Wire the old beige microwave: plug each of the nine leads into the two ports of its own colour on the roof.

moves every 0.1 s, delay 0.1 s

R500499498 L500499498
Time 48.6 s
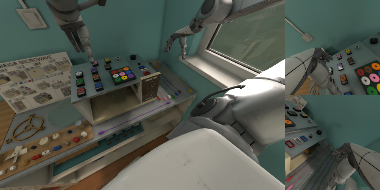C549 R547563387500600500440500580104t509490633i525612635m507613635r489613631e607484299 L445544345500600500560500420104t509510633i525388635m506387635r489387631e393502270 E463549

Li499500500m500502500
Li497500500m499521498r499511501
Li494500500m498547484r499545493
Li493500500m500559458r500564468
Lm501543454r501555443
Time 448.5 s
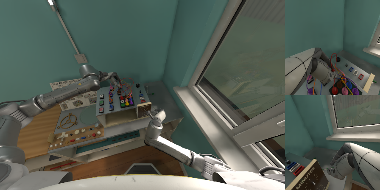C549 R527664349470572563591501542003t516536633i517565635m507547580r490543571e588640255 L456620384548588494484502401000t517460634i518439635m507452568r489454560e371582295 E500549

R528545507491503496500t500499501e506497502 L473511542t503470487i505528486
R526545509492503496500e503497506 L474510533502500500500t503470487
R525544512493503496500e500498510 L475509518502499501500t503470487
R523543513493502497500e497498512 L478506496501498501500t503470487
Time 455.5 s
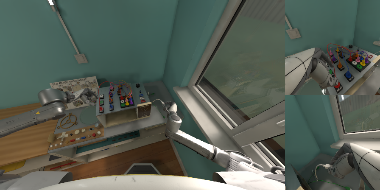C549 R545649363455557569580492559000t517540634i519562635m507549568r489547560e614627257 L419623351547588504500504400022t514476634i516422635m507453580r489457572e347562250 E500549

R500448507510493503500t501515495e515486509 L506468510500502500500
R497455516509494503500t501515495e508488517 L520478514500504500500
R494463527507496503500t501515495e500490527 L531487518499505500500
R491469538505497502500t501515495e493492536 L538493521499506500500
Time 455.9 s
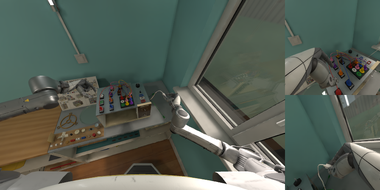C549 R543629369447545571575486565000t517540634i517562635m507549568r489547560e617622265 L423612356547588502496504400022t514476634i516422635m507453580r489457572e348560259 E500549

R489474545503498501500t500510497i502490497m500500499e487492540 L540495522500507500500
R488477547503498501500t500508497i502492497e484490541 L540495521500506500500
R488475545503498501500t500510497i502490497e483488540 L540493520500506500500
R490471537502499501500t500512496i501488496e486487537 L541493520500506500500
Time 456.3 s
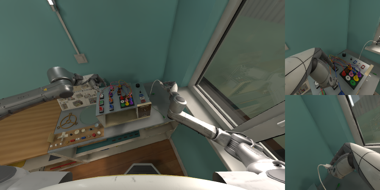C549 R537617390443541571573484567000t517539634i518562635m507549567r489547560e612618280 L442609366547588495486503401022t514476634i516422635m507453580r489457572e355569275 E500549

R491466527502499501500t500514495i501487495e489485533 L541494520500506500500
R492459512t500516495i502485494e495484526 L540495520500506500500
R493451499t500511497i502490497e499482523 L539496520500506500500
R494447491t500509497i502492497e500480522 L535500518500505500500
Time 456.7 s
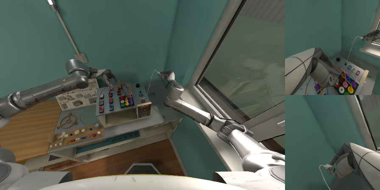C549 R533602397442539571572484567000t517539634i517562635m507549567r489547560e609611292 L456608374546588491477502403022t514476634i516422635m507453580r489457572e366574292 E500549

R494446489t499506498i501494498m500500501e499479522 L530504516500505500500
R494446489t499506498e498478523 L525509514500504500500
R493446490t499506498e496476524 L523512513501504500500
R493446490t500507498e494475525 L522513514501503499500
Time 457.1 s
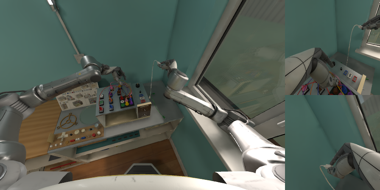C549 R531580394442539571572484567001t517539634i517563635m507548568r489547560e609602301 L469611381545588487470501405022t514476634i516422635m507453580r489457572e375578302 E500549

R493446490t500507498i501494498m500500501e493473525 L521513514500503499500
R493446489t499507498r500500501e491472525 L522513513500504500500
R494446489t499507498e490470525 L522512513501504500500
R494448489t499507498e489469524 L522513513500503500500
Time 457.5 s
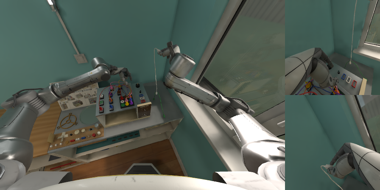C549 R528557390442539571572484567001t517539634i517563635m507548569r489547561e605590311 L478617387545588484464501407022t514476634i516422635m507453580r489457572e385581309 E500549

R494451490t499507498i501493498e489470522 L522513513500503500500
R495462492t499506498e491476516 L522513513500504500500
R497475494t499506498 L522513513500504500500
R499487497t499506498 L522513514501503500500
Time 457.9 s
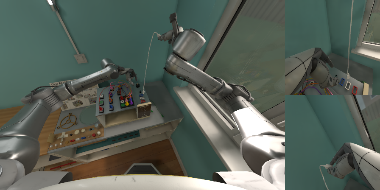C549 R525539386442539571572484567001t517539634i518563635m507548569r489547561e602580319 L487623393544587480459500409022t514476634i516422635m507453580r489457572e395583315 E500549

R501495498t499507498i501494498 L522513513501503500500
Rt499507498 L522513513500503500500
Rt499507498 L522512513500503500500
Rt499507498 L521512513501503500500
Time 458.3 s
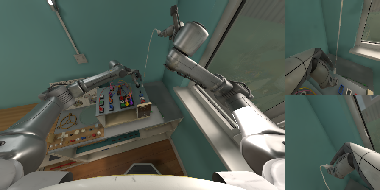C549 R525537386442539571572484567001t517539634i518563635m507548569r489547561e601579319 L497629400543587478454500411022t514476634i516422635m507453580r489457572e407584320 E500549

Rt499507498 L519512511501503500500
Rt499507498 L514508508500503500500
Rt499507498 L509505505
Rt499506498 L504501502
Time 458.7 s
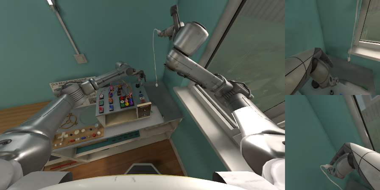C549 R525538386442539572572484567001t517539634i518563635m507548569r489547561e601579319 L504634404542587475450500413022t514476634i516422635m507453580r489457572e417585324 E500549

Rt499506498
Rt499506498
Rt499507498
Rt499507498
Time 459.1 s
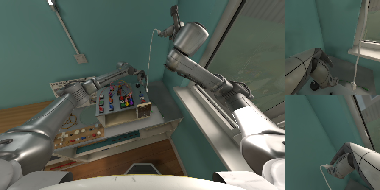C549 R525537386442539571572484567001t517539634i518563635m507548569r489547561e601579319 L505634405542587476450500413022t514476634i516422635m507453580r489457572e417585324 E500549

Rt499507498
Rt499506498 L499499498
R498499498t499506498 L498499498
R498499498t499506498
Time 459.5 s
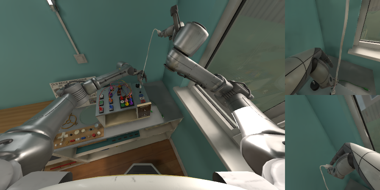C549 R525538386442539571572484567001t517539634i518563635m507548569r489547561e601579319 L504634405542587476450500413022t514476634i516422635m507453580r489457572e417585324 E500549

Rt499507499
Rt499507499
Rt499507498
Rt499507498
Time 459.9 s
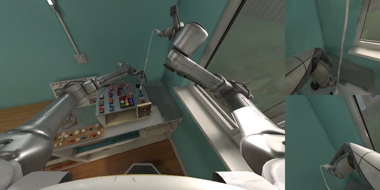C549 R525538386442539571572484567001t517539634i518563635m507548569r489547561e601579319 L504634405542587476450500413022t514476634i516422635m507453580r489457572e417585324 E500549

Rt499506498
Rt499506498
Rt499506498
Rt499506498
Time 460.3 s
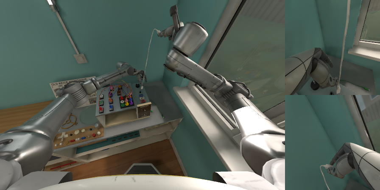C549 R525538386442539571572484567001t517539634i518563635m507548569r489547561e601579319 L504634405542587476450500413022t514476634i516422635m507453580r489457572e417585324 E500549

Rt499506498
Rt499506498
Rt499507498
Rt499507498
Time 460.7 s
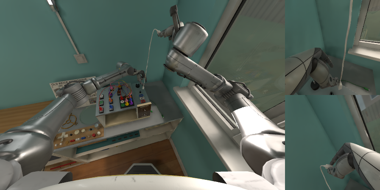C549 R525538386442539571572484567001t517539634i518563635m507548569r489547561e601579319 L504634405542587476450500413022t514476634i516422635m507453580r489457572e417585324 E500549

Rt499506498
Rt499506498
Rt499506498
Rt499506498
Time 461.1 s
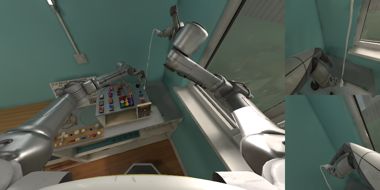C549 R525538386442539571572484567001t517539634i518563635m507548569r489547561e601579319 L504634405542587476450500413022t514476634i516422635m507453580r489457572e417585324 E500549

Rt499506498
Rt499507498
Rt499507498
Rt499506498
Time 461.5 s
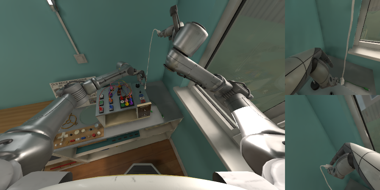C549 R525538386442539571572484567001t517539634i518563635m507548569r489547561e601579319 L504634405542587476450500413022t514476634i516422635m507453580r489457572e417585324 E500549

Rt499506499
Rt499506499
Rt499507498
Rt499507498
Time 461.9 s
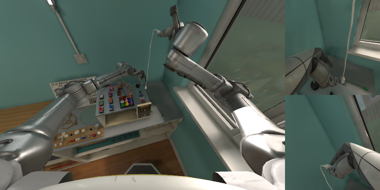C549 R525538386442539571572484567001t517538634i518563635m507548569r489547561e601579319 L504634405542587476450500413022t514476634i516422635m507453580r489457572e417585324 E500549

Rt499507498i500493498
Rt499507498
Rt499507498i501493498
Rt499507498
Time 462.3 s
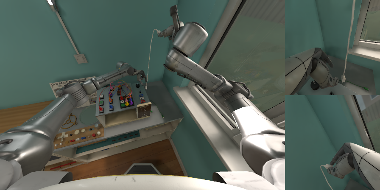C549 R525538386442539571572484567001t517539634i517563635m507548569r489547561e601579319 L504634405542587476450500413022t514476634i516422635m507453580r489457572e417585324 E500549

Rt499507498
Rt499507498
Rt499507498
Rt499507498
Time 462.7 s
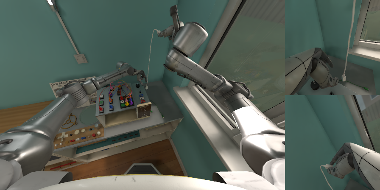C549 R525538386442539571572484567001t517539634i518563635m507548569r489547561e601579319 L504634405542587476450500413022t514476634i516422635m507453580r489457572e417585324 E500549

Rt499507498
Rt499507498
Rt499507498
Rt499507498
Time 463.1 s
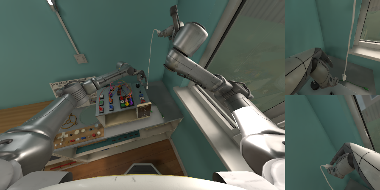C549 R525538386442539571572484567001t517539634i518563635m507548569r489547561e601579319 L504634405542587476450500413022t514476634i516422635m507453580r489457572e417585324 E500549

Rt499507498
Rt499507498
Rt499507498
Rt499507498
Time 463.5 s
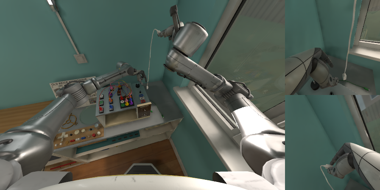C549 R525538386442539571572484567001t517539634i518563635m507548569r489547561e601579319 L504634405542587476450500413022t514476634i516422635m507453580r489457572e417585324 E500549

Rt499507498
Rt499507498
Rt499507498
Rt499507498
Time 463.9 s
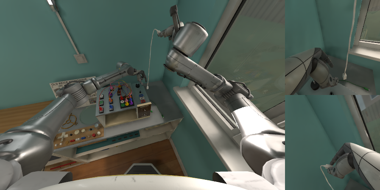C549 R525538386442539571572484567001t517539634i518563635m507548569r489547561e601579319 L504634405542587476450500413022t514476634i516422635m507453580r489457572e417585324 E500549

Rt499507498
Rt499507498 L501501496500501500500t500498500i500502500
Rt499507498 L505505492500503501500
Rt499507498 L509509487499505501500t501489498i502511498m500500498r500500498
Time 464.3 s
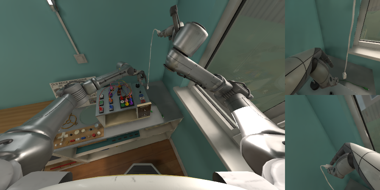C549 R525538386442539571572484567001t517539634i518563635m507548569r489547561e601579319 L505636404541587475448500414020t514475634i516423635m507453580r489457572e418585324 E500549

Rt499507498 L513511484498506501500t500499500i500501500m499500500r500500499
Rt499507498 L514510484498505501500t500496500i500504500
Rt499507498 L511505488t500488497i501512497m500500498r500500498
Rt499507498 L507501492500501500500t500501500i499500500m500499500r500500501
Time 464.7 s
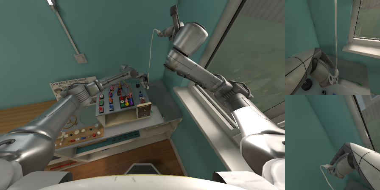C549 R525538386442539571572484567001t517539634i518563635m507548569r489547561e601579319 L510640398538587470443497418010t516468633i517430634m506453580r489457570e420587323 E500549

Rt499507498 Lt499505501i499496501m500500501
Rt499507498 Lm500500502
Rt499507498
Rt499507498
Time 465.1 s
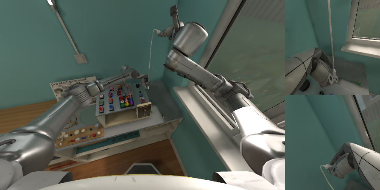C549 R525538386442539571572484567001t517539634i518563635m507548569r489547561e601579319 L511640397538587470443497418016t515473634i516427635m507453580r489457571e421588323 E500549

Rt499507498 L500499499501500499500t501496500i500503500
Rt499507498 L501498499502500497500t501494500i500505500
Rt499507498 L501498499502500497500i500505500
Rt499507498 Lt501496500i500505500
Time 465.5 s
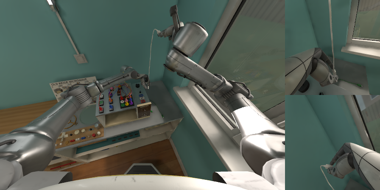C549 R525538386442539571572484567001t517539634i518563635m507548569r489547561e601579319 L512640398541587472443500418010t516468634i516431636m507453580r489457571e420589323 E500549

Rt499507498 Lt501496500i501505500
Rt499507498 Li501505500
Rt499507498 Lt501496500i501505500
Rt499507498 Lt501496500i500505500
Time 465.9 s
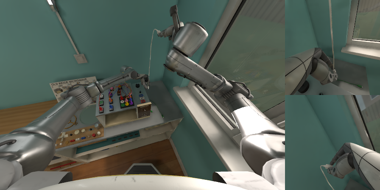C549 R525538386442539571572484567001t517539634i518563635m507548569r489547561e601579319 L512640398541587472443501418003t516464634i517436636m507453580r489457571e420589323 E500549

Rt499507498
Rt499506498 Lt500496499i500506498
Rt499506498 Lt501484494i503517493m500500497r500500497
Rt499507498 Lt503474489i505526487
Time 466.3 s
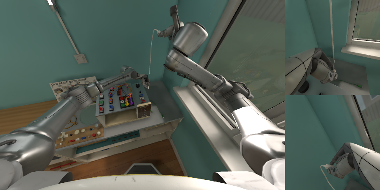C549 R525538386442539571572484567001t517539634i518563635m507548569r489547561e601579319 L512640398541587472443501418000t516463634i517439635m507453580r489457571e420589323 E500549

Rt499507498 Lt503471487i505527486m500500496r500500497
Rt499507498 Lt503470487i505528486m500500497r500500497
Rt499507498 Lt503470487i505528486m500500497r500500497
Rt499507498 Lt503471487m500500497r500500497
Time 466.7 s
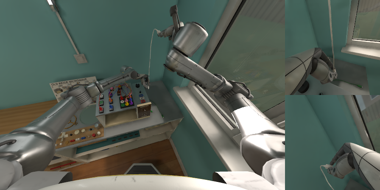C549 R525538386442539571572484567001t517539634i518563635m507548569r489547561e601579319 L512640398541587472443501418000t517461634i518440635m507453575r489456567e420589323 E500549

Rt499507498 Lt503471487m500500497r500499497
Rt499507498 Lt503471487m500500497r500499497
Rt499507498 Lt503471487m500500497r500499497
R499502497t499507498 L498498497t503471487m500500497r500499497
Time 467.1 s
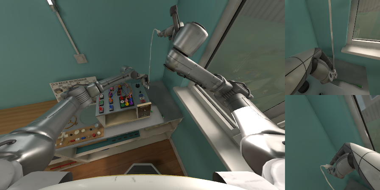C549 R525538386442539571572484567001t517539634i518563635m507548569r489547561e601579319 L512640398541587472443501418000t517461634i517440635m507453572r489455563e420589323 E500549

R498508493500501501500t498507498 L493495495t503471487m500500497
R497517486500502502500t498507498 L486491491t503471487m500499497r500499498
R495529479500503503500t498507498e498524490 L477487487500499500500t503471487r500499499e474495495
R493537473501504503500t498508498i501492497e497531487 L471484484500498500500t503471487
